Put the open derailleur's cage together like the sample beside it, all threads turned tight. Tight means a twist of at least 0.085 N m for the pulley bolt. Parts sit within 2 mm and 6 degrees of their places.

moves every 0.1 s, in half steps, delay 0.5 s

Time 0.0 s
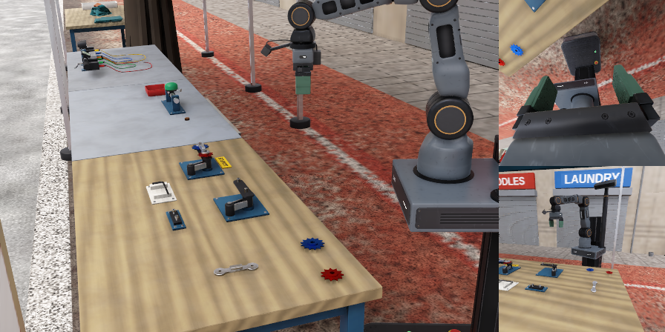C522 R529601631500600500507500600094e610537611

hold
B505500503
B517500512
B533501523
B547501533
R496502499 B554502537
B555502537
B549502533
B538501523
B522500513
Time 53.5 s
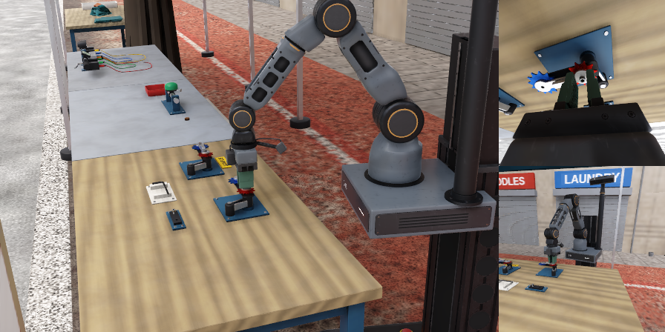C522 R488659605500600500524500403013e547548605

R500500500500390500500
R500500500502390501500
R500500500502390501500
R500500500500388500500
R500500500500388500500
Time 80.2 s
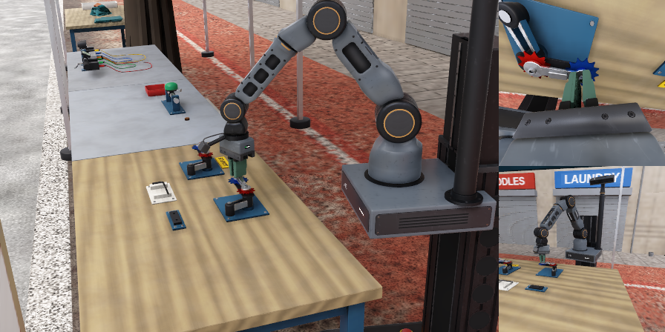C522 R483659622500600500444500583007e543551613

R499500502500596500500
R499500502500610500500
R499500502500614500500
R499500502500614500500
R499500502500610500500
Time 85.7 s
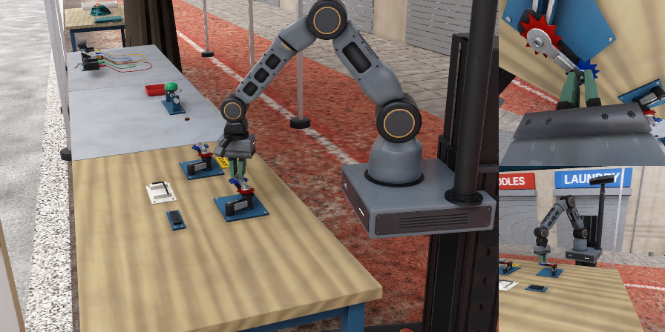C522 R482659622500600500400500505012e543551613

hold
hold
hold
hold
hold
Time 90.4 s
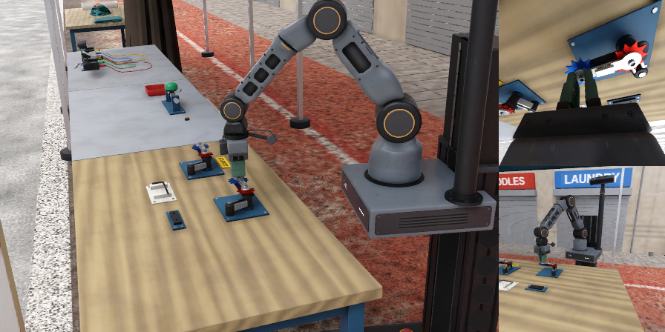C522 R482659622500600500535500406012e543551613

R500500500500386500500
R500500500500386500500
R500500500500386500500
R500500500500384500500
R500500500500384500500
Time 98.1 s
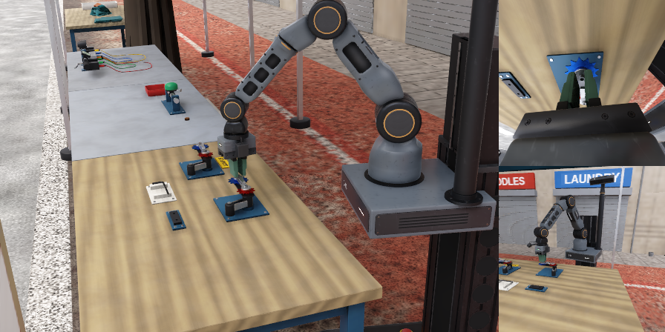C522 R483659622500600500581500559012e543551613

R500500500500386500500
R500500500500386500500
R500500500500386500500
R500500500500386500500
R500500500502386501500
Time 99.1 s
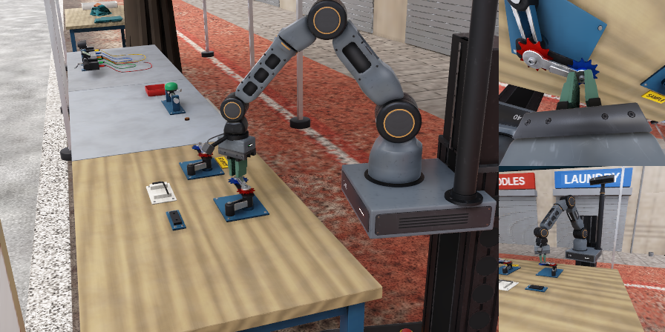C522 R483659622500600500410500544012e543551613

R500506500500478500500
hold
R500500500
hold
hold
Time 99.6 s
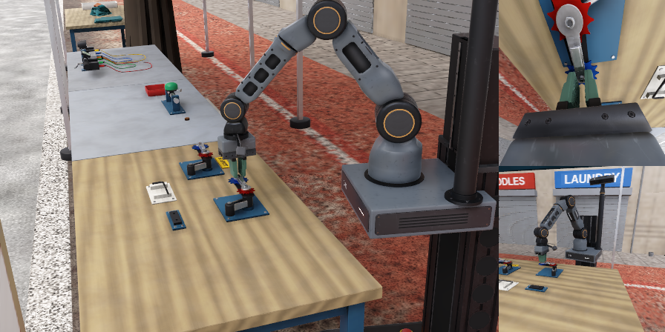C522 R483660622500600500409500460012e543551613

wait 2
R500500500500512500500
R500500500500530500500
R500500500500564500500
R500500500500594500500
R500500500500610500500
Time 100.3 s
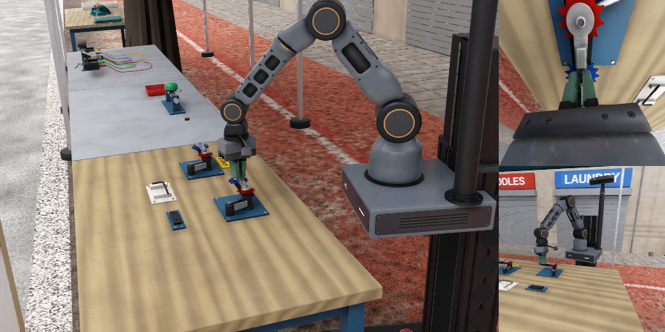C522 R483660622500600500411500454007e543551613

R500500500500614500500
R500500500500614500500
R500500500500616500500
R500500500500616500500
R500500500500614500500
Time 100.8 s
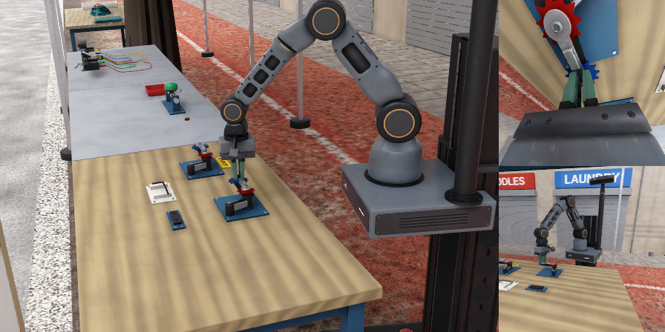C522 R483660622500600500400500505007e543551613

R500500500500614500500
R500500500500614500500
R500500500500614500500
R500500500500614500500
R500500500499614502500
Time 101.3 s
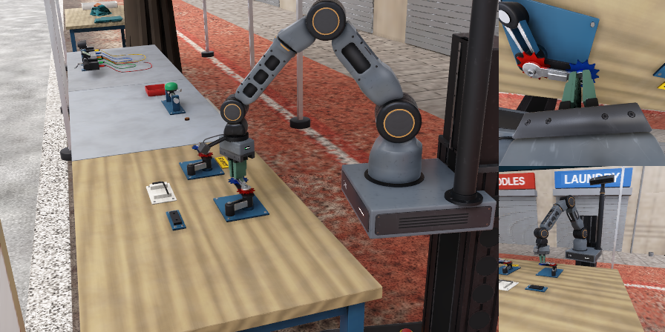C522 R482660622500600500453500588007e543551613

R501500498499614502500
R501500498500616500500
R501500498498616499500
R501500498498616499500
R501500498498614499500
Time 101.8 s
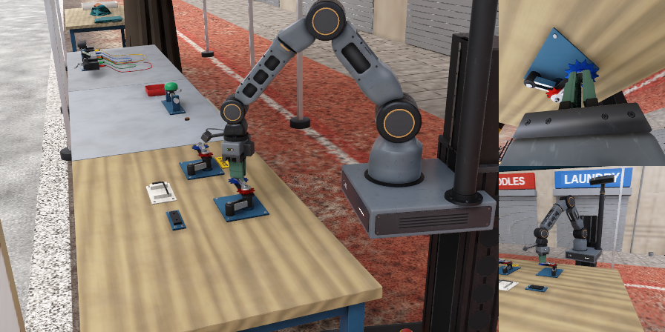C522 R482660622500600500551500586007e543551613

R501500498500614500500
R499500497499614502500
R499500497499614502500
R498500499499616502500
R498500499500614500500
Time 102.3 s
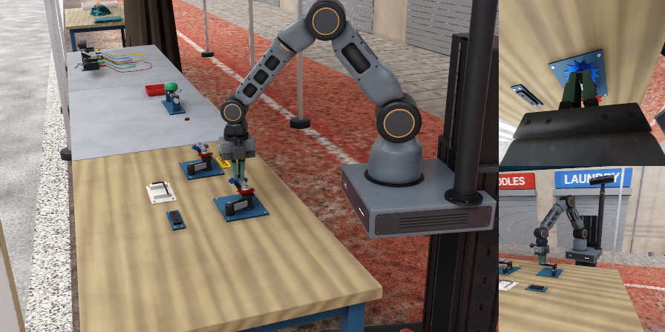C522 R483660622500600500600500500007e542552613

R498500499500608500500
R498500499500580500500
R498500499499550502510
R498500499499522502505
hold
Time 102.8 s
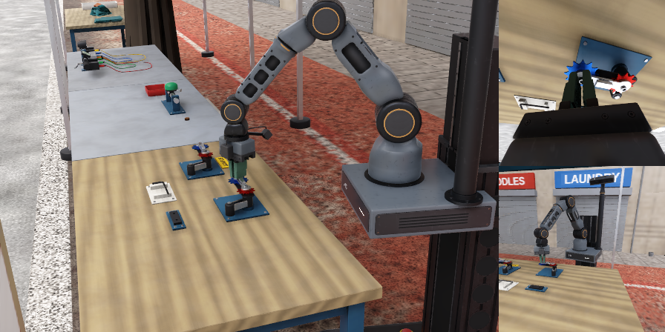C522 R483660622500600500552500414007e542552613

R498500499500500500500
hold
hold
R500498500500498500500
R500494500500488500500
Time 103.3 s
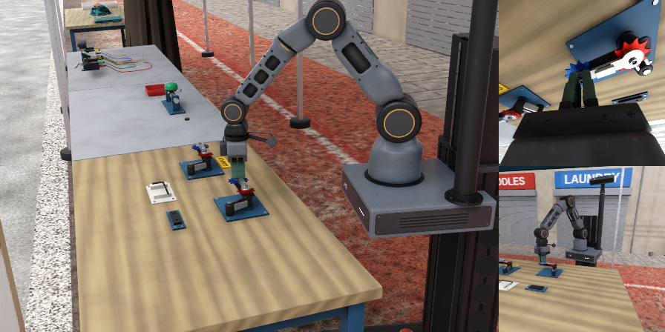C522 R483660622500600500502500400007e543551613

R500490500500470500500
R500492500500440500500
R500496500500412500500
R500498500500396500500
R500500500500392500500
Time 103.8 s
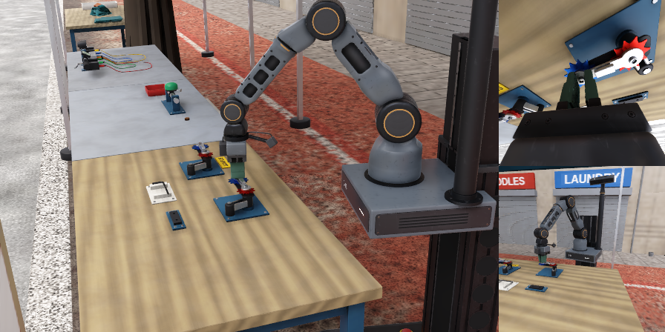C522 R482660622500600500506500400012e543551613

R500500500500392500500
R500500500500394500500
R500500500500392500500
R502500501500392500500
R500500500500392500500
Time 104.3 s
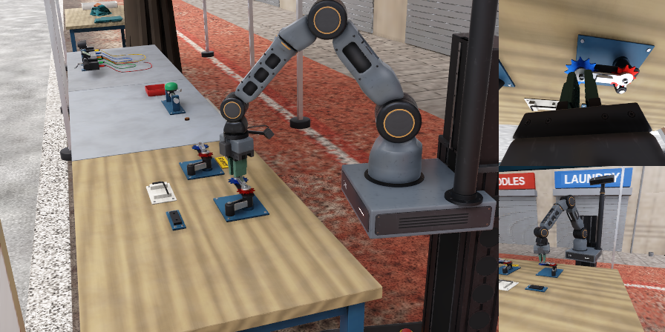C522 R482659622500600500579500439012e543551613

R500500500502394501500
R500500500502394501500
R500500500500392500500
R500500500500392500500
R500502500500392500500
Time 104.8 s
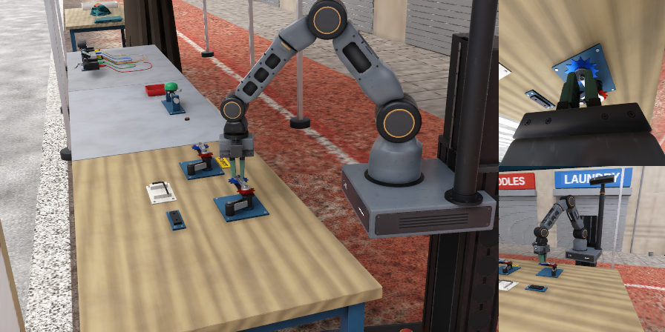C522 R483659622500600500598500521012e543551613

R500502500500392500500
R500500500500392500500
R500500500500394500500
R500500500502394501500
R500500500502392501500
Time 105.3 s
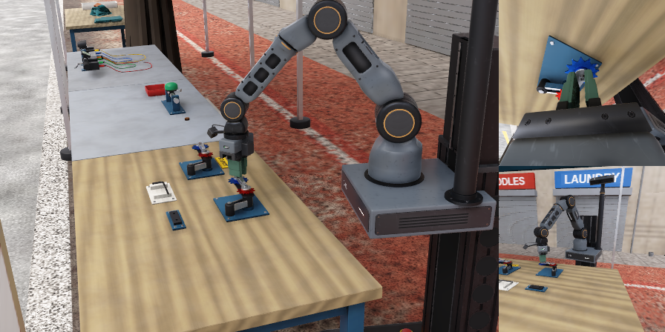C522 R483659622500600500539500592012e543551613

R500500500500392500500
R500500500500392500500
R499500502500392500500
R500500500502394501500
R500500500502398501500
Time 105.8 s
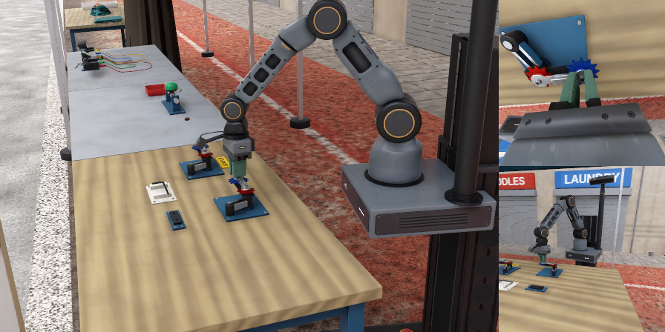C522 R482659622500600500446500584012e543551613

R500504500500424500500
R500508500500452500500
R500508500500478500500
hold
hold
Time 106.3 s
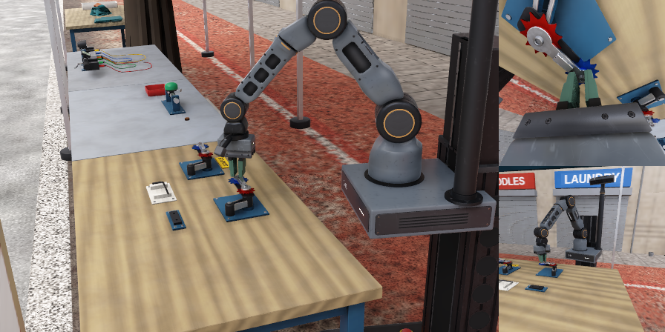C522 R482659622500600500400500497012e543551613

R500498500500502500487
hold
R500500500
hold
hold
hold
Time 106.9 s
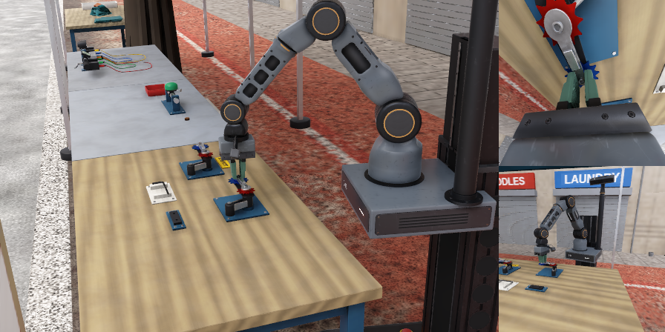C522 R482660622500600500401500483012e543551613

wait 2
R500500500500512500500
R500500500500528500500
R500500500500560500500
R500500500500588500500
R500500500500602500500
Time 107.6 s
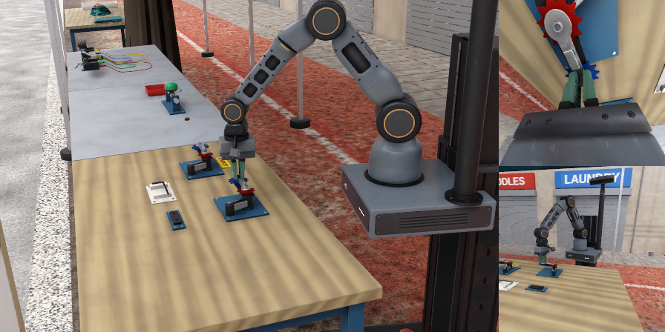C522 R483660622500600500401500483008e543551613

R500500500500604500500
R500500500500486500500
hold
R500500500500468500500
hold
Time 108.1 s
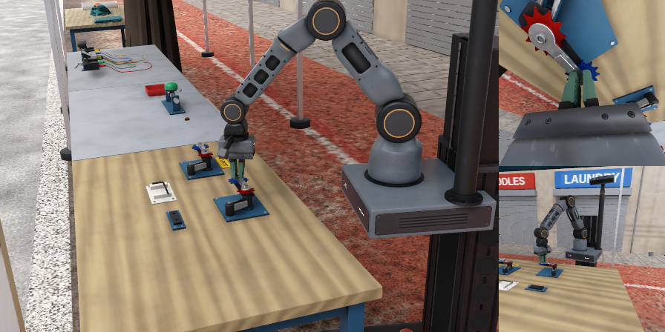C522 R482660622500600500409500541008e543551613

hold
R500500500500514500500
R500500500500528500500
R502500501500532500500
R502500501500528500500
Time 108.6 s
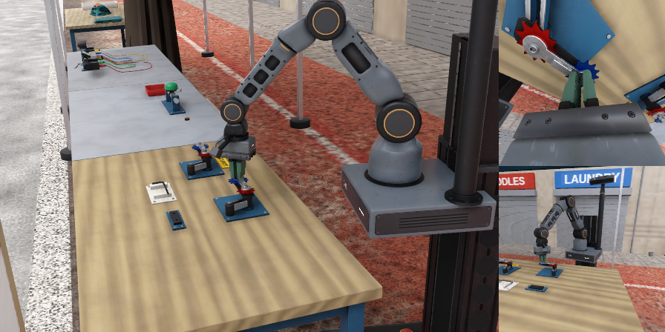C522 R482660622500600500406500535008e543551613

R502500501500518500500
hold
hold
R502500501500512500500
R502500501500528500500
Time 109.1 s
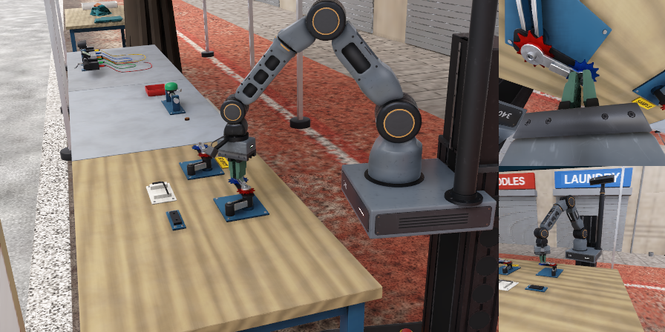C522 R482660622500600500415500553008e543551613

R502500501500560500500
R502500501500588500500
R502500501500602500500
R502500501500604500500
R502500501500606500500
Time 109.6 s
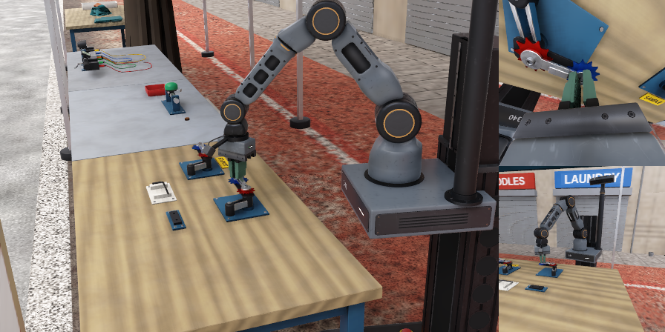C522 R482660622500600500423500563008e543551613

R502500501498606499500
R502500501498606499500
R502500501500606500500
R502500501500606500500
R500500500500602500500
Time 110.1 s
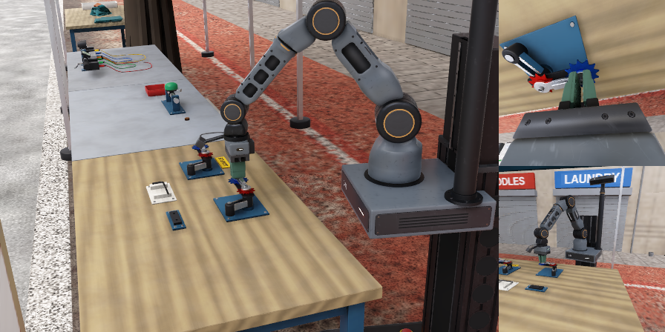C522 R482660622500600501498499600008e543551613

R500500500498580499500
R501500498500556500500
R501500498500544500500
R500500500499540502500
R500500500499540502500
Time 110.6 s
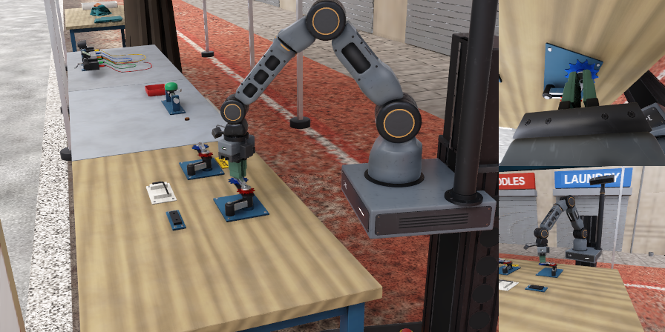C522 R482660622500600501580500560008e543551613

R500500500500540500500
R500500500500542500500
R500500500500542500500
R501500498500542500500
R501500498499538502500
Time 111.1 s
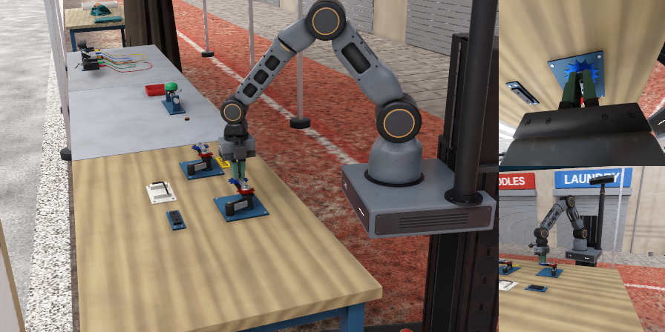C522 R482660622500600500598500521008e543551613

R501500498499530502500
R500500500500494500500
hold
hold
hold
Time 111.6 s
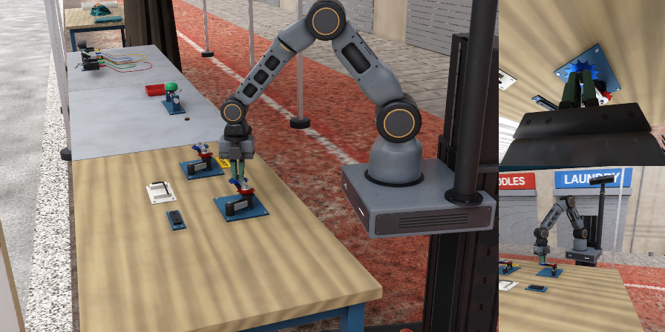C522 R483660622500600501599500484008e543551613

hold
R500500500500500500510
R500500500500500500504
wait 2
R500498500
R500494500
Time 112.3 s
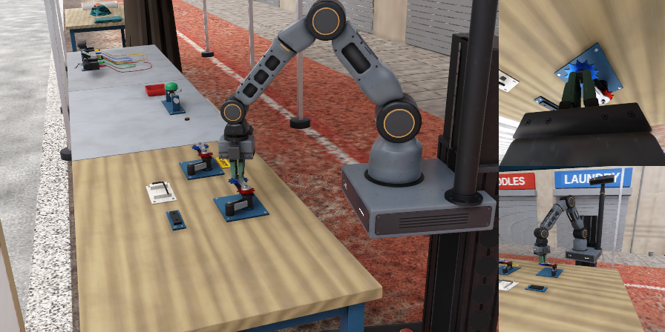C522 R483660622500600501599500486008e543551613

R501488498500502500500
R500490500500512500500
R500496500500526500500
R500500500500550500500
R500502500498570499500
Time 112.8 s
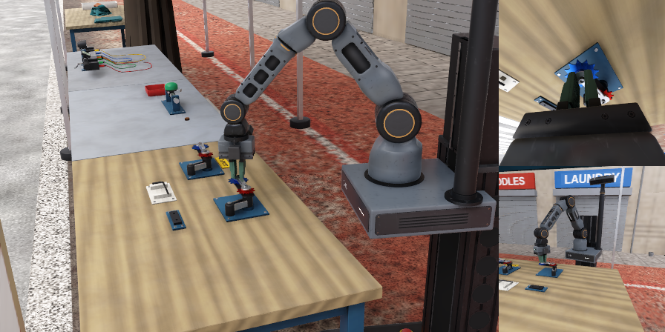C522 R483660622500600501599500486012e543551613

R500502500500580500500
R500502500500578500500
R500500500500560500500
R500502500500542500500
R500506500500520500500
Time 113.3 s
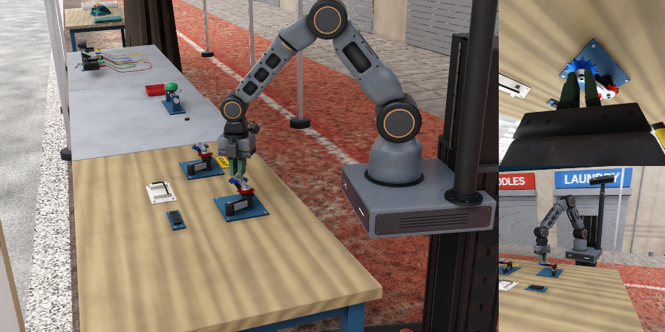C522 R483659622500600500589500455012e543551613

R500508500
R500506500
hold
hold
R500500500500500500488
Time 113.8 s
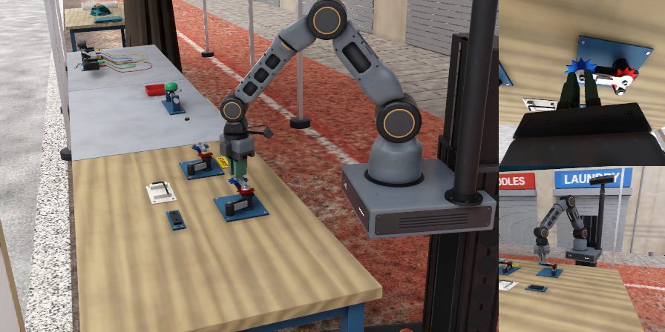C522 R483659622500600500558500419012e543551613

hold
hold
hold
hold
hold
R500500500500516500500
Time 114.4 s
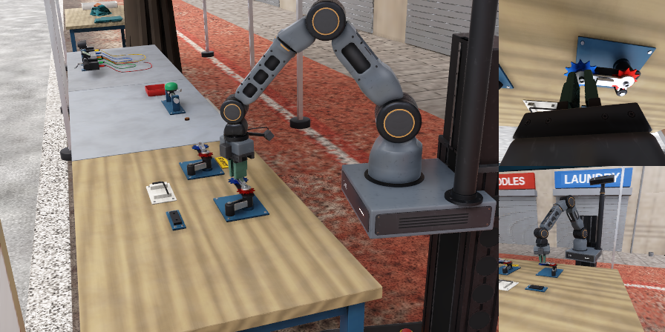C522 R483660622500600500559500419011e542552613

R500500500500530500500
R500500500500534500500
R500500500500530500500
R500500500500520500500
hold
hold
